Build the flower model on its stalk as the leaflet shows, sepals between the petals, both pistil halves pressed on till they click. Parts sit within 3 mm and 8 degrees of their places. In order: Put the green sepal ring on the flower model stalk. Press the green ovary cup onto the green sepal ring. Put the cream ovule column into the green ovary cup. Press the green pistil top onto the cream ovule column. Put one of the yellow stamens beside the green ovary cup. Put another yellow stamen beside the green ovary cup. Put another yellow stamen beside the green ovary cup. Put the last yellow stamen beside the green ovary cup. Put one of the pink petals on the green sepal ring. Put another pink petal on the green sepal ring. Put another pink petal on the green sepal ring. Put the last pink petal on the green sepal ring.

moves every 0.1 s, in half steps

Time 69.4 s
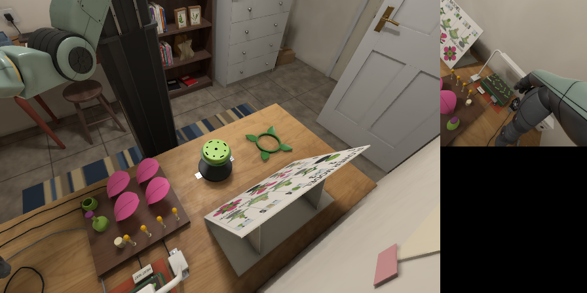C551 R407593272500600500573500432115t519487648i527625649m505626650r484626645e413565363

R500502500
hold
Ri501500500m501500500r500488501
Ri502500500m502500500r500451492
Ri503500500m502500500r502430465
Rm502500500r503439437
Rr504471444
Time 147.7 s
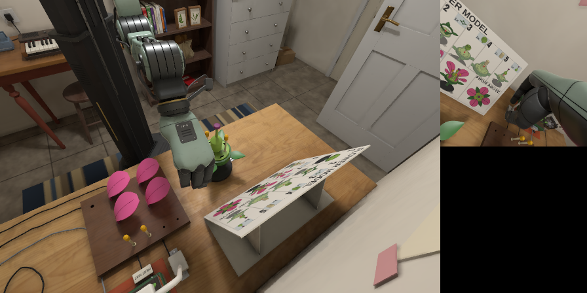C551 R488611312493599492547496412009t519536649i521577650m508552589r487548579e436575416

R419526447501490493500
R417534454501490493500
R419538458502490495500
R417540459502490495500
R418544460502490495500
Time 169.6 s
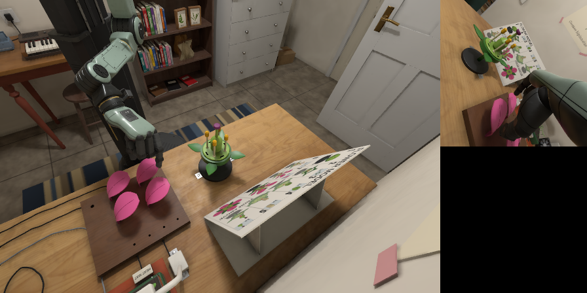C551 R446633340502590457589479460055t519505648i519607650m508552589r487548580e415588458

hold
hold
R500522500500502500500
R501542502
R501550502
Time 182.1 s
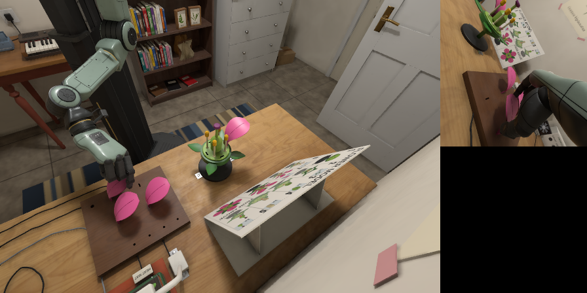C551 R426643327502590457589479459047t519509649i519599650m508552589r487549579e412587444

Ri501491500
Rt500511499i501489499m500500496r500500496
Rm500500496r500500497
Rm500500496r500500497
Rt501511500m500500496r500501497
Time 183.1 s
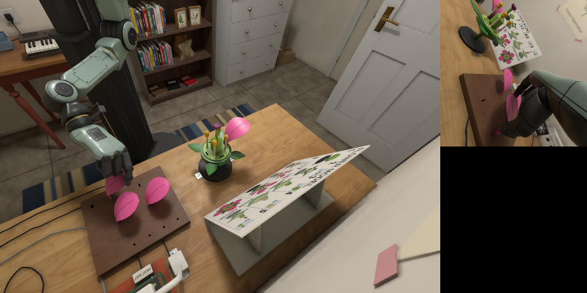C551 R427638327501590457589479459046t520510649i520598650m508552577r487550569e412587445

R523450496500510500500
R548454489500524500500m500502499r500501499
R567456487500534500500
R569458488500536500500
R565460488499532498500
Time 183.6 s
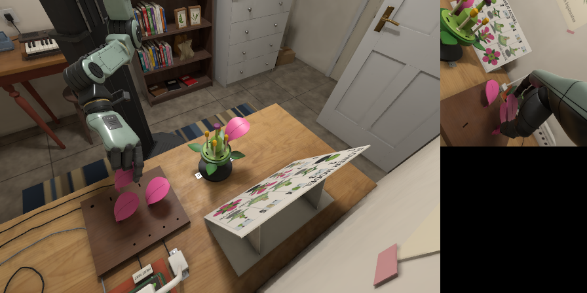C551 R441625325490590459575480438047t520510649i520598650m508554576r487552568e416588449

R563462489498532496500
R560462488499532498500
R562462487499532498500
R564462486499532498500
R569460486499534498500
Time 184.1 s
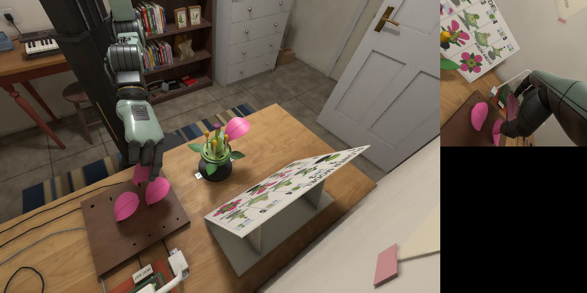C551 R457614321479591463552478418047t520510649i520598650m508554576r487552568e421587445

R573456486499538498500
R577460491500540500500
R585468499502544499500
R596474507499546498500
R601484520499548498500
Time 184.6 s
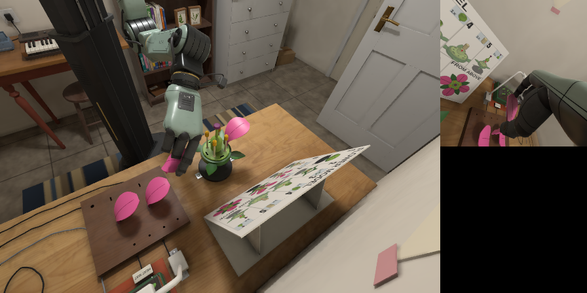C551 R480604322468591474514477404047t520510649i520598650m508555576r487552568e437582432

R602496530499548498500
R596500531500544500500
R588500528500540500500
R577500524499536498500
R567502522499532498500
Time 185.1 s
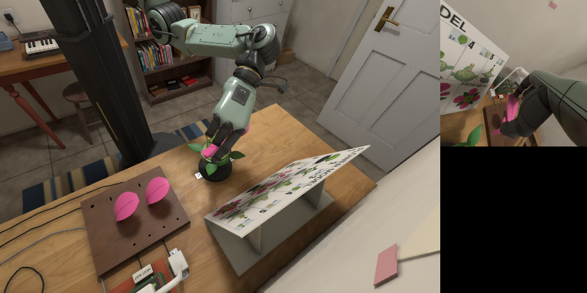C551 R504604330461591487476476406047t520510649i520598650m508555576r487552568e462569423

R562502520502528499500
R552510522502524499500
R536526525501520497500
R518542525501512497500
R503548516500506500500
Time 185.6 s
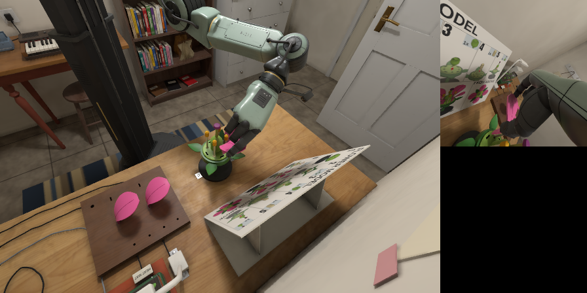C551 R514610337460591494459476412047t520510649i520598650m508555576r487552568e476556419

R495542509
R497524503
hold
hold
hold
R502504499501500502500
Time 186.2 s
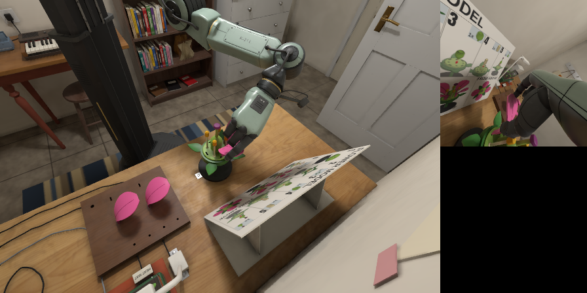C551 R514614338460591494459476412047t520510649i520598650m508555576r487552568e476556419

R503508497503502507500
R503510497502502508500
R501510497500500504500
R500510500
R500510500
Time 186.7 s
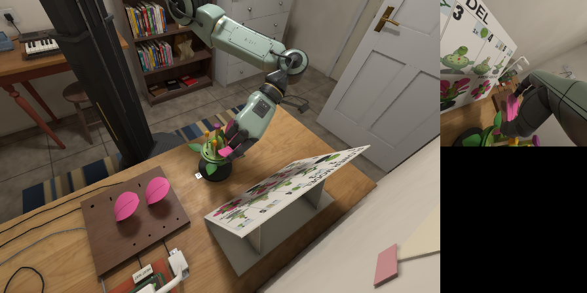C551 R514617337455589496459475412047t520510649i520598650m508555576r487552568e480552417

R500510500
hold
hold
hold
hold
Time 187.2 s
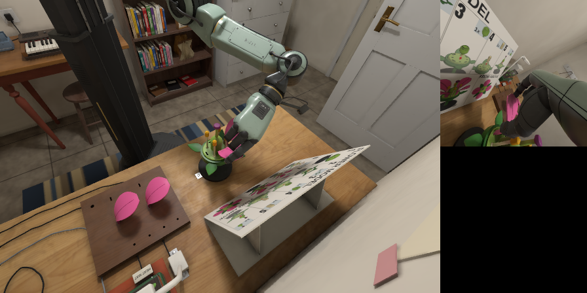C551 R514618337456589496459475412047t520510649i520598650m508555576r487552568e480551417

R500506500
R500512500
R500514500
R500514500t500509500i500493500
R502508499t500503500i500497500
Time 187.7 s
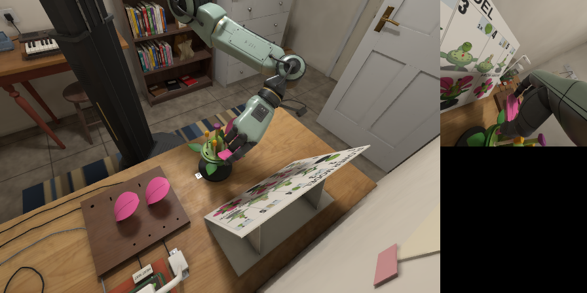C551 R514620337455589496459475412047t520510649i520598650m508555576r487552568e481550416

Rt500499500i500501500
hold
Rt500499500i500501500
Rt500499500i500501500
Rt500497500i500503500
hold
Rt500499500i500503500m500499502r500499502
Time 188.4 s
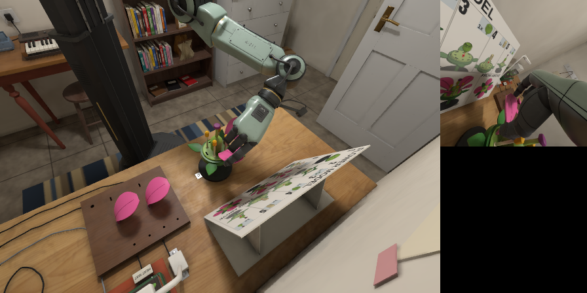C551 R514620337456589495459475412053t520506649i520602650m508555576r487552568e481550416

Rt500501500m500499506r500498506
R500498500t500501500i500503500m500500507r500499506
R497478499t500499500m500500507r500499507
R495456498503496501500t500499500m500500507r500499506
R482456495503490501500m500499506r500499505
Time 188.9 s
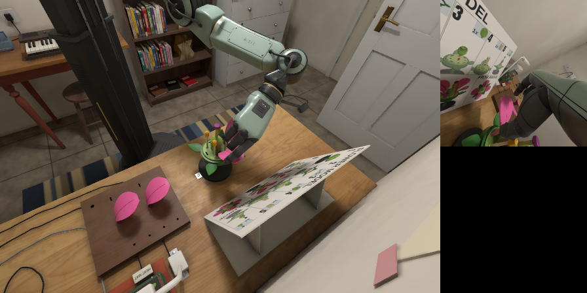C551 R513615337456589496460476411054t520506649i519605650m508553585r487549576e478553418

R467472491505484502500r500499503
R457482489506482504500
R452484487506478504500
R442490485509472505500
R433502482509466505500
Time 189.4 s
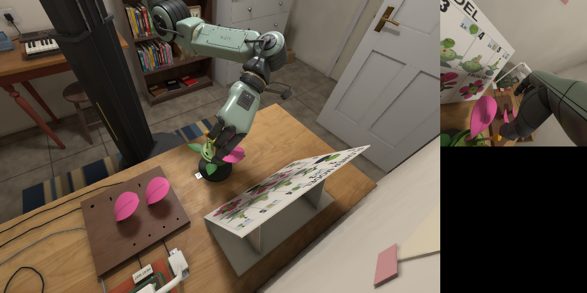C551 R503609334455589493476480405054t519506649i519606650m508553589r487548579e463567423

R428516482508464507500
R428530482506464508500
R430536481506464508500
R430538481506466508500
R432538481506466508500
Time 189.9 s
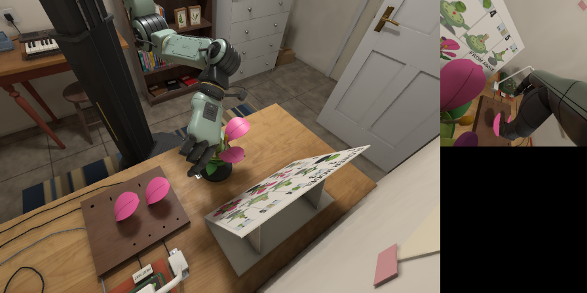C551 R482615328453586483514488402054t519506649i520606650m508553589r487548579e444579430

R430538481508464507500
R428536482508464507500
R430538481506466508500
R432540481506466508500
R442544483505470506500
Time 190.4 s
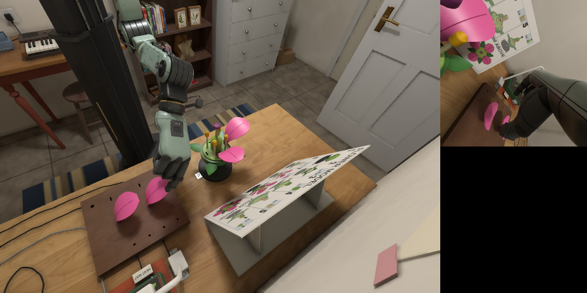C551 R463625322453584473547498412054t519506649i520606650m508553589r487548579e430584436

R465550492503482503500
R487546500
R498524501
hold
R502502499500500500500
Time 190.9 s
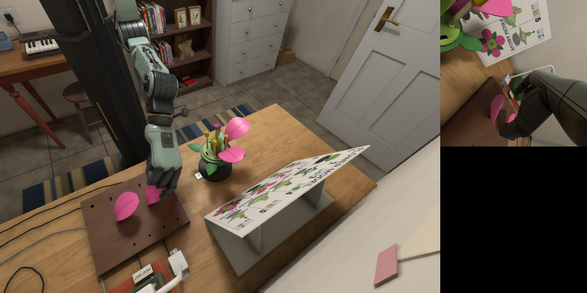C551 R459633321454584471554500416054t519506649i520606650m508553589r487548579e427585438

R500502500
hold
hold
R500518500
R498532501
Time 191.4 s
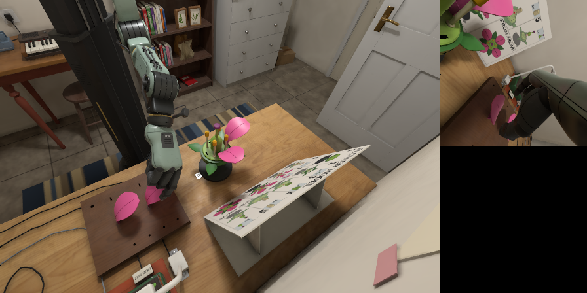C551 R459634321454584471554500416054t519506649i520606650m508553589r487548579e427585438

R498534501
R498532501
R501530502
R501526502
R500516500
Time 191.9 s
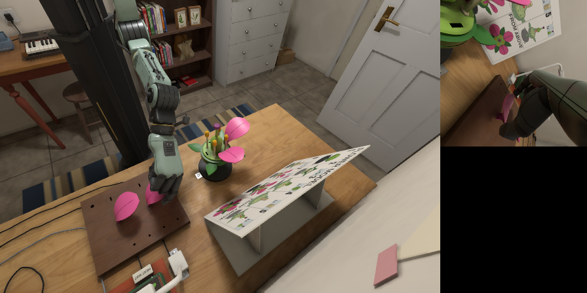C551 R458642321454584471554500416054t519506649i520606650m508553589r487548579e427585438

hold
hold
Rt500502500i500498500
Rt500505500i500495500
Ri500495500
Rt500505500i500495500
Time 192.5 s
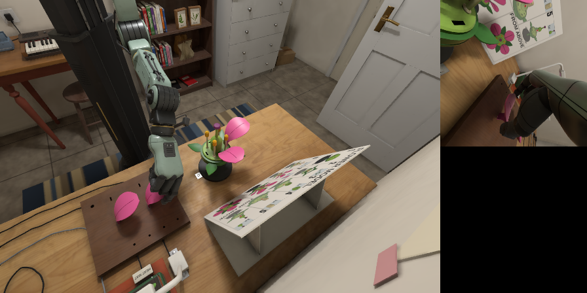C551 R458643321454584471554500416048t520510649i520602650m508553589r487548579e427585438

Rt500504500i500495500
Rt500499500i500495500
Rt500502500i500497500
Rt500507500i500494500m500500498r500500498
Rt500512500i501491500m500500496r500500496
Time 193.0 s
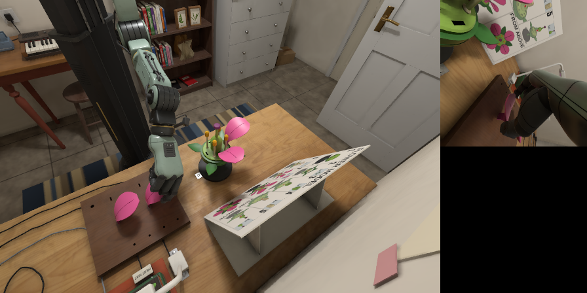C551 R458643321454584471554500416045t519511649i519598650m508553588r487548578e427585438

hold
Rt500512499i501489499m500500496r500500496
Rt501511499m500500496r500500497
Rm500500496r500500497
Rm500500496r500501497
